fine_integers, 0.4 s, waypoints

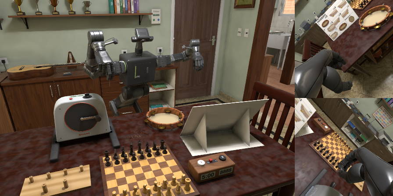R 585 -468 1142, 0 0 -100, 100 -1 0, 1, tips 14 39 124, 25 55 126, 6 55 125, -10 43 56, -22 42 51. L 344 382 1010, 0 0 -100, -91 42 0, 52, tips 15 -14 124, 21 -80 126, 4 -80 125, -13 -81 122, -28 -83 109. Base. Camera 1572 -825 1450, -79 47 -38, 52 86 -2
58491,-46844,114211,-22299,-22127,-24,109,1423,3892,12404,2492,5512,12630,593,5490,12456,-1001,4306,5597,-2181,4178,5062,34383,38154,101035,-16839,26481,-53,5156,1484,-1352,12417,2063,-8004,12550,425,-8012,12503,-1276,-8055,12176,-2766,-8284,10906,0,0,0

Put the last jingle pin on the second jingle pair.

61284,-35261,107374,-19525,-24644,62,0,1607,4882,12117,2281,4845,12323,548,5174,12322,-1022,4265,5558,-2118,4115,5115,34411,38212,100999,-16850,26479,-65,5176,1490,-1335,12417,2060,-8020,12551,429,-8016,12499,-1280,-8071,12178,-2761,-8301,10903,-3,-17,0
